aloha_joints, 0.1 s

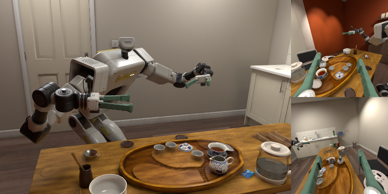R joints 23 57 62 116 -65 26 -106, 523 -509 404, 79 61 -7, 61 -79 2, 124. L joints 87 48 -28 101 -56 38 -132, 603 158 351, 4 -100 -7, -97 -2 -24, 124. Torso joints 302. Camera 1026 -1272 711, -46 84 -30, 87 49 2
[1.510, 0.842, -0.490, 1.765, -0.972, 0.667, -2.306, 1.00, 0.407, 0.996, 1.087, 2.031, -1.126, 0.457, -1.852, 1.00, 0.302]

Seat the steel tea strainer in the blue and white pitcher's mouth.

[1.517, 0.858, -0.537, 1.755, -0.934, 0.681, -2.300, 1.00, 0.368, 1.006, 1.079, 2.025, -1.097, 0.460, -1.854, 1.00, 0.323]
